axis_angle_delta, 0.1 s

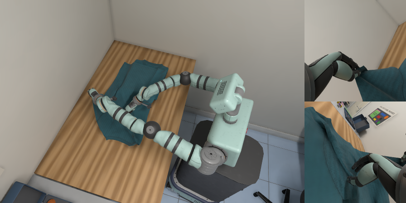R 648 60 836, 25 10 -96, 44 87 21, 24, tips 13 23 104, 18 58 105, 3 60 105. L 843 126 999, 44 -17 -88, -83 31 -47, 0, tips 14 -37 102, 17 -48 105, 3 -45 104. Base. Camera 239 652 2061, 21 -52 -83, -90 -44 5

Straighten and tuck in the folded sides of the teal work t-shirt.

right position: 0.0 0.0 -1.1; rotation: -0.54 0.56 0.62 0.1; gripper: 2.7; thumb: -0.1 -0.4 0.1; index: 0.0 0.2 0.1; middle: 0.0 -0.1 0.1
left position: 0.0 0.0 0.0; thumb: 0.1 -1.2 -0.5; index: -0.1 1.3 -0.5; middle: 0.0 0.2 -0.1
base: 0.0 0.0 0.0
